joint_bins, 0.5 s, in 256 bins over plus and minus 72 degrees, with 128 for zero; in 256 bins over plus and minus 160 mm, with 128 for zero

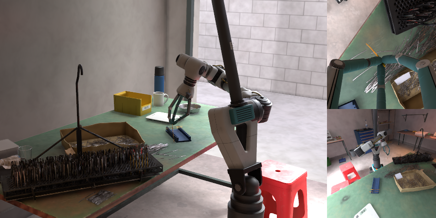R joints 121 20 -65 122 -83 98 -99, 412 71 216, 26 24 -94, 88 35 33, 1, tips 0 -5 199, 7 3 200, -8 4 200. Torso joints 134. Base. Camera -1056 1460 843, 71 -65 -27, -67 -74 1

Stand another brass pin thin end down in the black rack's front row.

120 106 124 123 113 110 86 0 128 128 128 128 128 128 128 128 128 128 128 128 128
